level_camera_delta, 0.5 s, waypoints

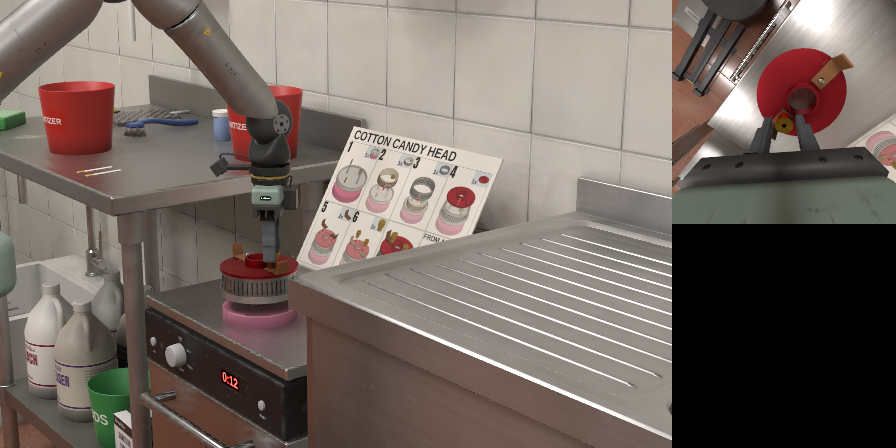R -112 535 1822, 0 100 0, 8 0 100, 33. Base. Camera 661, 0 26 97, 100 1 0

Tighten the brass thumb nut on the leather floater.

R500500500500498500480
